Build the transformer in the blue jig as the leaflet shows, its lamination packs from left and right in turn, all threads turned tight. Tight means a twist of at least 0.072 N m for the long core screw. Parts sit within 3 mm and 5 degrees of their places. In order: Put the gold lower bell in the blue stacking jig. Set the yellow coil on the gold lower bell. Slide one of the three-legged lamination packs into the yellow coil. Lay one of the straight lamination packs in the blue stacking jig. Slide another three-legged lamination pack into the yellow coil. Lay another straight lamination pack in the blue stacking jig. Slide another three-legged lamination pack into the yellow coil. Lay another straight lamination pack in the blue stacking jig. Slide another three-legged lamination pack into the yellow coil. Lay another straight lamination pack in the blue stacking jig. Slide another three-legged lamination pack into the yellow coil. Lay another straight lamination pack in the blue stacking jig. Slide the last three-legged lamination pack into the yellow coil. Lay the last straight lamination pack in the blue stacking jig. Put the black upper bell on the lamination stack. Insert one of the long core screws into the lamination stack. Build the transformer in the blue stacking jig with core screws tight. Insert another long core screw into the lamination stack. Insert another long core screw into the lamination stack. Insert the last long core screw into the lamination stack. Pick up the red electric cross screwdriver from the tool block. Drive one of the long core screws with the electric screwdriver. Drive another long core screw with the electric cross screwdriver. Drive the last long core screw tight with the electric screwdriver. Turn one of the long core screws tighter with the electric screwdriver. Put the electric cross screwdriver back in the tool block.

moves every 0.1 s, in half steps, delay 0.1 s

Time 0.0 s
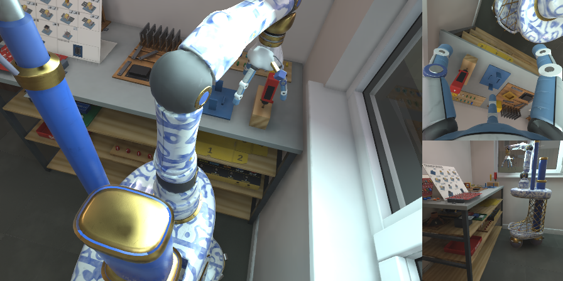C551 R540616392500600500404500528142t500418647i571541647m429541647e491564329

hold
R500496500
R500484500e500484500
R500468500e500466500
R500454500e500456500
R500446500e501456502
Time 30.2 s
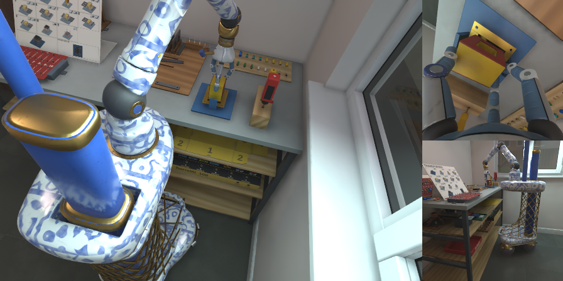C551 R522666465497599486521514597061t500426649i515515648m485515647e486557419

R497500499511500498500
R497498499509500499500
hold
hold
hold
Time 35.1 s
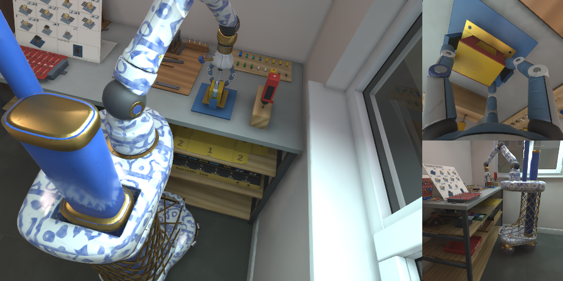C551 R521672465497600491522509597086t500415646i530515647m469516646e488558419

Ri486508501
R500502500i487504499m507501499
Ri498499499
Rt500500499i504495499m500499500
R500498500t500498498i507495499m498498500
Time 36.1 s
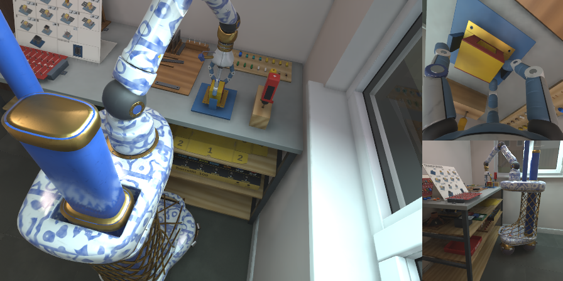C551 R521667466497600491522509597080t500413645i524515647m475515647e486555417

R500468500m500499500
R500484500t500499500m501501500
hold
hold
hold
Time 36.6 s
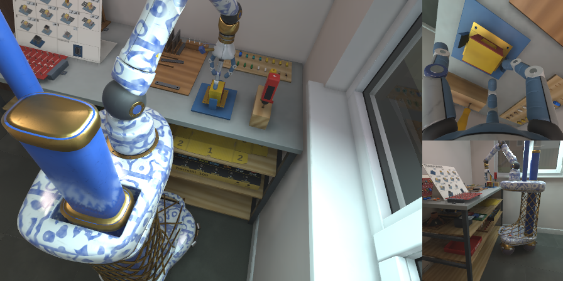C551 R521661465497600491522509597081t500412645i524514647m475514647e484553415

R491500515504510499500t500512502i495497500m504498500
R480500535508520502500t500518502
R464500562514532503500t500515501i495497500m504497500
R451502582518544502500t500513500m504498500
R441502599521554503500t500513500
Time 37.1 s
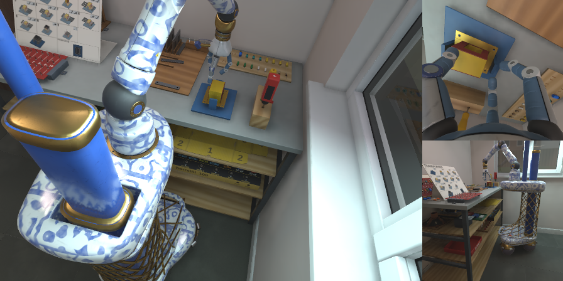C551 R514662477496600501543501590060t500431647i519511647m480511647e482554419

R435500605524558503500t500516500
R432500612527562504500t500517500
R434502611527562504500t500514500
R432504612526560507500t500511500
R434502611525558512500t500512500
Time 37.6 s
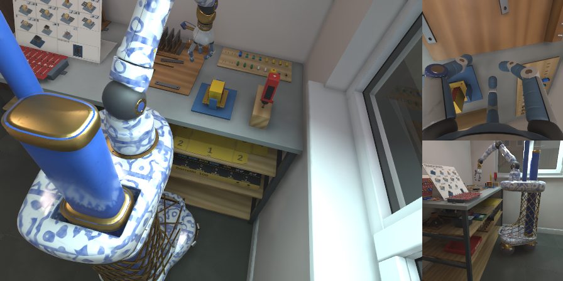C551 R500662503498598521580489558044t500453647i519511647m482511647e475556426

R432502612527558518500t500513500
R434502611528556520500t500513500
R434502611529556522500t500514499
R433502609530556523500t500508499i499499499m501499499
R435504605527554523500t500506497i491494496m509495496
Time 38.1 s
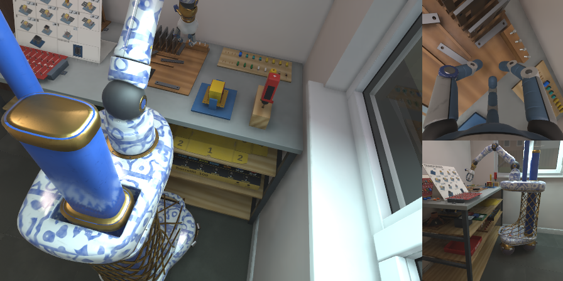C551 R483663533499590543600497509031t500473647i519511647m482511647e465563437

R442504593525546520500t500502500i499500500m499500500
R455502573519536514500t500502500i498499500m501499500
R470500549514524510500t500508498i491495496m508495496
R485498524509512506500t500500501i503502501m497502501
R497500509t500501500i501501500m499501500
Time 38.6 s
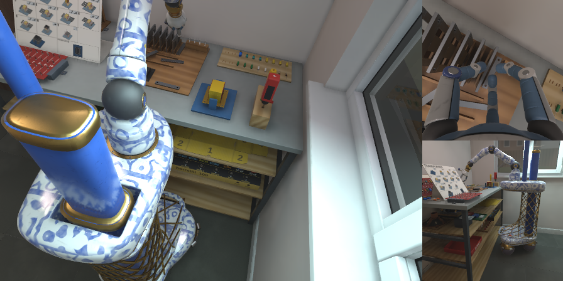C551 R471663553504582557596512477014t500480645i511506644m489507644e453573447

Rt500499502i507504503m493504503
R500500500
R499500498
R499512496
R499526496502500499500
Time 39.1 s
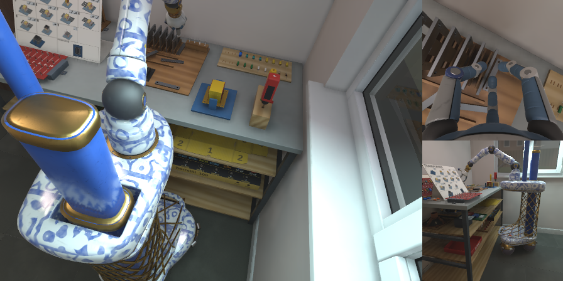C551 R471664553504582558596512477025t500479647i517510647m482510646e453573447

R499536496
R501536497
R501532497
R499524498
R499512498
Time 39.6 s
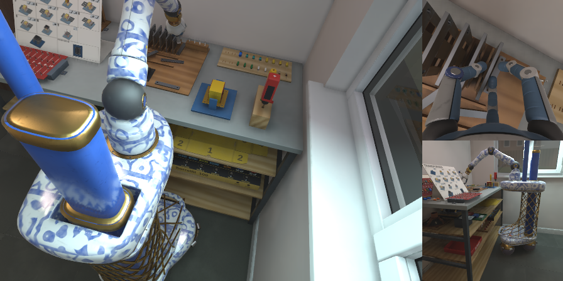C551 R471672552504581558596512477025t500479647i517510647m482510647e455577449

hold
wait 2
Rt500506500i495497500m504498500
hold
Rt500506500i495497500m504497500
Rt500506500i495497500m504497500
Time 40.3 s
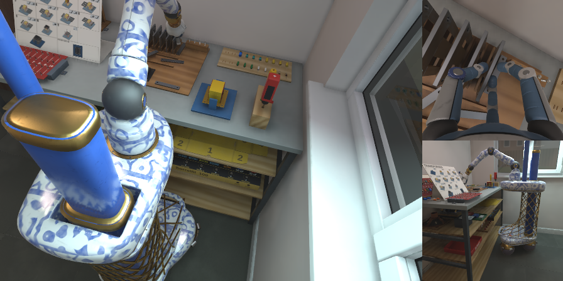C551 R471673552504581558596512477018t500484647i515509647m484509647e455577449

Rt500506500i495497500m504497500
Rt500500499i495497499m505498500
Ri499499499m505497499
Rm506496499
hold
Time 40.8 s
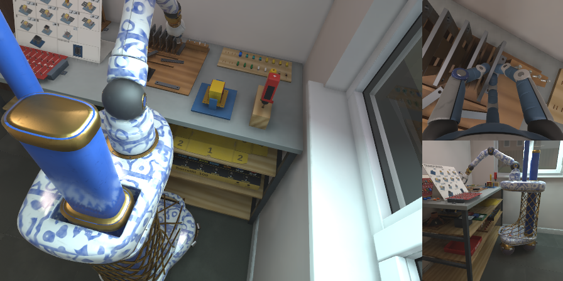C551 R471673552504581558596512477009t500486647i509506647m490507647e455577449

Rm505497500
Ri499499500m502498499
Rt500511495i487493493m512492492
Rt500521489i477486483m523485481
Rt500526483i471483474m529482472
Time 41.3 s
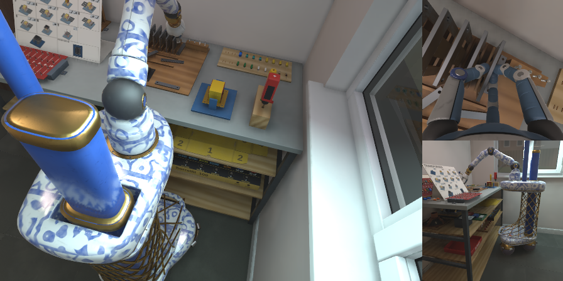C551 R471673552504581558596512477002t500487646i506504645m495504646e455577449

R500498500t500525484i473484476m528482474
Rt500525484i473484476m528482474
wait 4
R500496500
hold
hold
hold
R497480499
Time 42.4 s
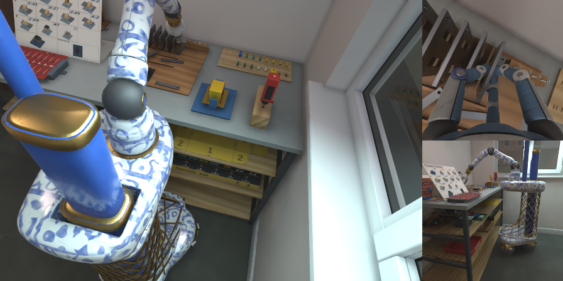C551 R471673552504581558596512476001t500488646i506504645m496505645e455577449

R497460499
R499434498
R501412497
R505406489498500497500
R507414478496502491500
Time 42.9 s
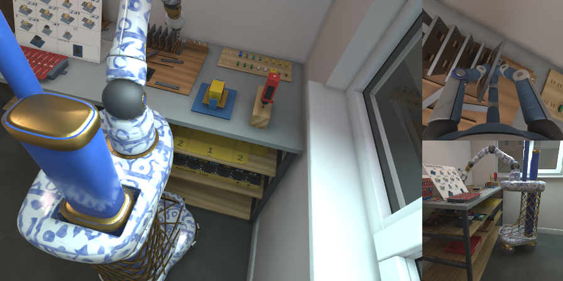C551 R471659552504581558596512477001t500488646i506504645m496505645e451569444

R516440458493504483500
R526466437491504475500
R532486421488506467500
R535496412485506462500
R536504409485506462500
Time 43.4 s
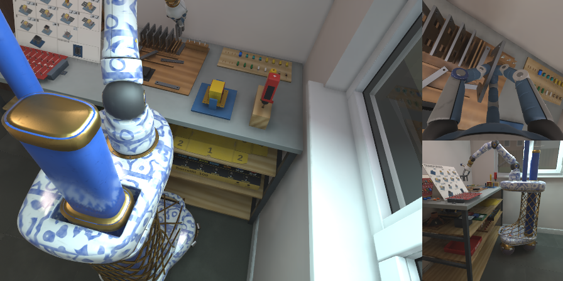C551 R477648537523583552596490473001t500488646i506504645m496504645e439560434

R538506408484508461500
R539508410485508459500
R537510411485508459500
R539512410485508462500
R538512408485508462500
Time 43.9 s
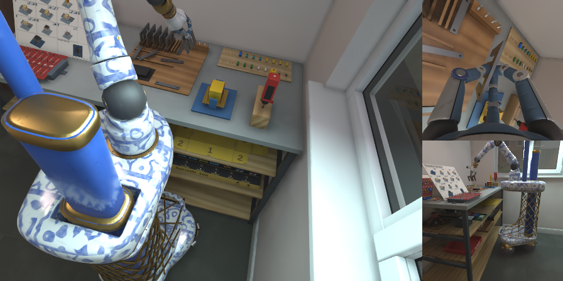C551 R487650514552576539585456472001t500488646i506504645m496504645e418561428

R538514408485506459500
R538514408484506458500
R539514410485508459500
R539516407484508461500
R539516407484508461500
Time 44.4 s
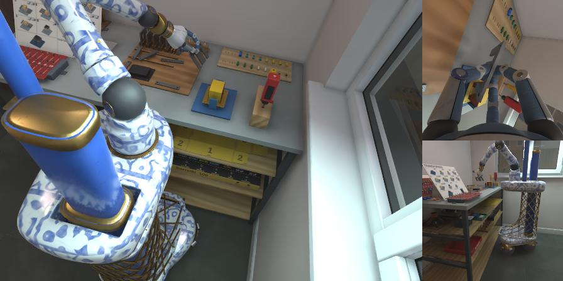C551 R496653492574561528567430475001t500488646i506504645m496504645e399574425

R539516407485508459500
R539514410486508461500
R536512416486506464500
R529510435488506472500
R521508455492504481500
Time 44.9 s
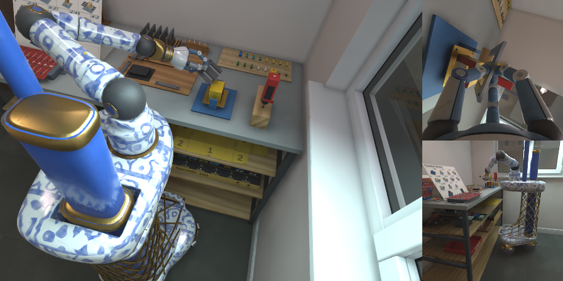C551 R507656467593534517536408483001t500488646i505504645m496504645e380609423

R511504476496502491500
R503500491
hold
R500500500499502498500
hold
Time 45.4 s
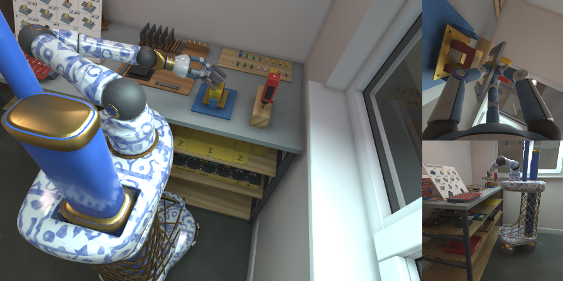C551 R509657463595528515530406484001t500488646i505504645m496504645e379614422

hold
hold
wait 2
R500500500
hold
hold
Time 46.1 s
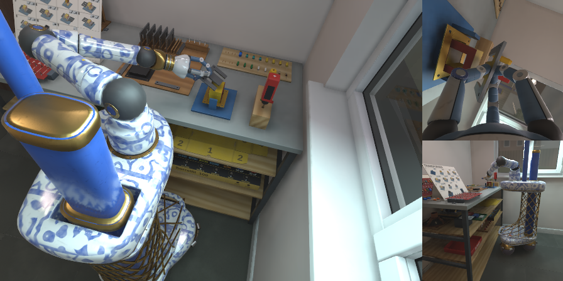C551 R509657463595528514530406484001t500488646i505504645m496504645e379614422

hold
R501514497500498500500
R501528497
R501532497
R500530500501500502500
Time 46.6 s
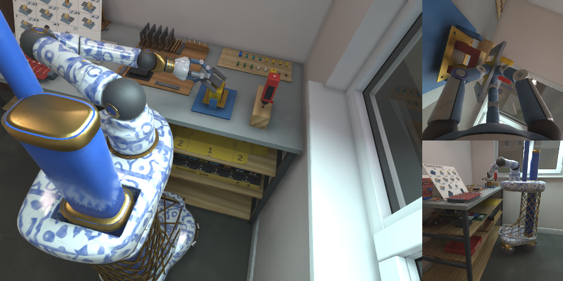C551 R509660463595528515530406485001t500488646i505504645m496504645e379617423

R502528499
R502526499
R502518499
hold
hold
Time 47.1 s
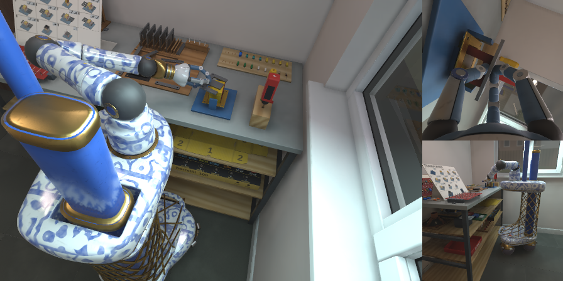C551 R509667462595527515530406484002t500486647i507504645m497505645e379623423

hold
Rt500492499i504502499m494500499
Rt500491497i507504500m491501500
Rt500491497i515510506m483506507
Rt500492499i515510506m482506506
Rt500499502i516510505m481504505
